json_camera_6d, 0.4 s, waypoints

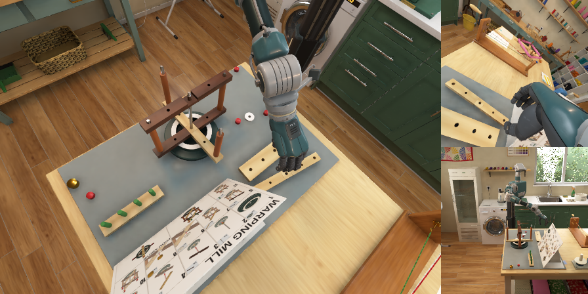R 167 15 575, -8 40 91, 53 79 -30, 41, tips 15 19 125, 21 74 126, 4 75 125, -12 75 122, -28 77 110. Base. Camera 726, 9 -41 -91
{"arm": {"position": [0.167, 0.015, 0.575], "rotation": [0.845, -0.457, 0.279, 0.529, 0.792, -0.304], "gripper": 0.041, "thumb": [0.015, 0.019, 0.125], "index": [0.021, 0.074, 0.126], "middle": [0.004, 0.075, 0.125], "ring": [-0.012, 0.075, 0.122], "little": [-0.028, 0.077, 0.110]}, "base": [0.000, 0.000, 0.000]}

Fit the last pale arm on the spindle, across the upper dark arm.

{"arm": {"position": [0.202, 0.096, 0.712], "rotation": [0.871, -0.410, 0.272, 0.484, 0.810, -0.331], "gripper": 0.041, "thumb": [0.015, 0.019, 0.125], "index": [0.021, 0.075, 0.126], "middle": [0.004, 0.075, 0.125], "ring": [-0.012, 0.076, 0.122], "little": [-0.028, 0.077, 0.110]}, "base": [0.000, 0.000, 0.000]}
